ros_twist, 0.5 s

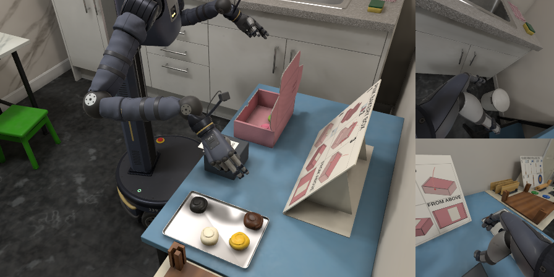R 445 -569 110, 54 16 -83, 36 -93 5, 57, tips 15 11 124, 23 83 125, 6 83 125, -10 40 66, -21 39 59. L 454 275 133, 73 -46 -50, -26 -87 42, 96, tips 15 12 123, 24 -105 124, 6 -106 125, -10 -40 66, -22 -39 60. Base. Camera 515 -1378 890, -15 75 -64, 98 17 -3

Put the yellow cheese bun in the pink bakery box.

right_twist: {linear: {x: 0.010, y: -0.237, z: -0.005}, angular: {x: 0.03, y: -0.03, z: 0.03}}
right_gripper: {position: 0.057}
right_thumb: {thumb_x: 0.000, thumb_y: 0.000, thumb_z: 0.000}
right_index: {index_x: 0.000, index_y: 0.000, index_z: 0.000}
right_middle: {middle_x: 0.000, middle_y: 0.000, middle_z: 0.000}
right_ring: {ring_x: 0.000, ring_y: 0.000, ring_z: 0.000}
right_little: {little_x: 0.000, little_y: 0.000, little_z: 0.000}
left_twist: {linear: {x: 0.000, y: 0.000, z: 0.000}, angular: {x: 0.00, y: 0.00, z: 0.00}}
left_gripper: {position: 0.096}
left_thumb: {thumb_x: 0.000, thumb_y: 0.000, thumb_z: 0.000}
left_index: {index_x: 0.000, index_y: 0.000, index_z: 0.000}
left_middle: {middle_x: 0.000, middle_y: 0.000, middle_z: 0.000}
left_ring: {ring_x: 0.000, ring_y: 0.000, ring_z: 0.000}
left_little: {little_x: 0.000, little_y: 0.000, little_z: 0.000}
cmd_vel: {linear: {x: 0.000, y: 0.000}, angular: {z: 0.000}}
